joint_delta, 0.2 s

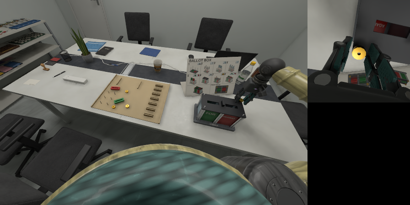R joints 105 109 78 119 -94 -94 46, 422 -682 173, 0 0 -100, 59 81 0, 38. Torso joints 617. Base. Head -15 51. Camera 124 -29 711, 61 -16 -78, -26 -97 -1

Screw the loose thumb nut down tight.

R496500503499502501252500 B500500500 E500500
